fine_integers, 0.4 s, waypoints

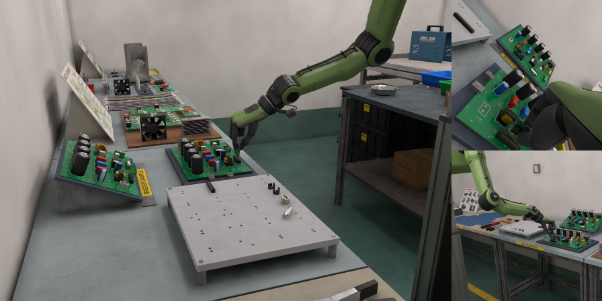R 434 -380 25, 17 -26 -95, 98 -4 18, 0, tips 16 39 124, 16 54 126, 6 45 63, -10 43 56. Base. Camera 795 728 414, -26 -91 -33, -96 28 -2
43438,-38039,2481,20597,19403,-842,0,1557,3884,12423,1621,5396,12566,623,4506,6306,-995,4333,5599,0,0,0

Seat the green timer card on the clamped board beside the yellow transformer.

43368,-38058,2029,20368,19559,-849,0,1839,5293,11919,1850,3911,11985,620,4509,6298,-993,4292,5597,1,0,2
